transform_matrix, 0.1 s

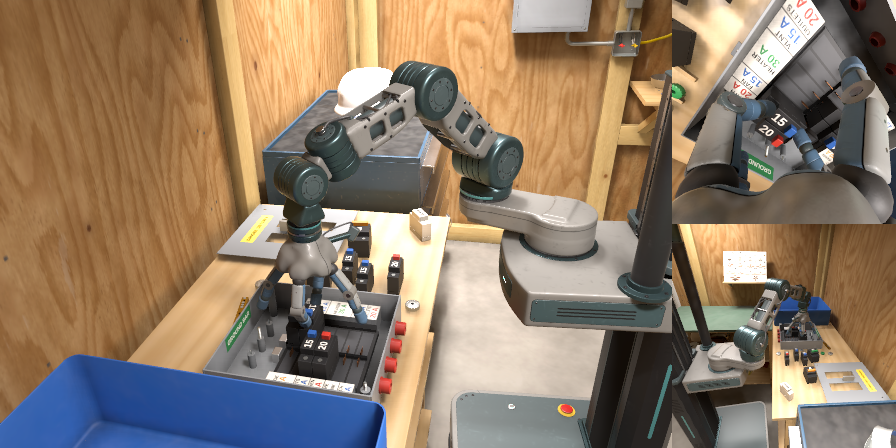R 544 262 83, 2 1 -100, 12 99 1, 37, tips 0 -28 156, 97 0 156, 0 29 156, -97 0 156. Base. Camera 330 1069 704, 17 -87 -47, -99 -16 -6
matrix: -0.992 0.123 0.019 0.544 0.124 0.992 0.010 0.262 -0.017 0.012 -1.000 0.083; gripper: 0.037; thumb: 0.000 -0.028 0.156; index: 0.097 0.000 0.156; middle: 0.000 0.029 0.156; ring: -0.097 0.000 0.156
base: 0.000 0.000 0.000

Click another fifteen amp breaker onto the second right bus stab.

matrix: -0.992 0.124 0.012 0.545 0.124 0.992 0.007 0.263 -0.011 0.009 -1.000 0.065; gripper: 0.023; thumb: 0.000 -0.010 0.148; middle: 0.000 0.002 0.142
base: 0.000 0.000 0.001
